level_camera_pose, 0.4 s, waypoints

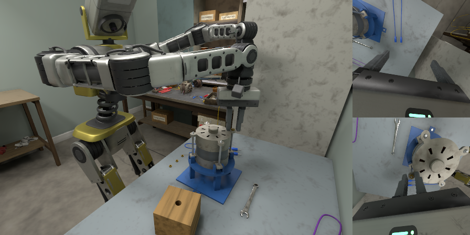R 174 238 484, 0 100 0, -99 0 12, 19. L 252 167 694, 0 100 0, 43 0 90, 110. Base. Camera 426, -1 39 92, 100 2 0
R543560371500600500401500512019 L563542423500600500543500590110 B500500500

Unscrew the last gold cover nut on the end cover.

R543560371500600500401500511004
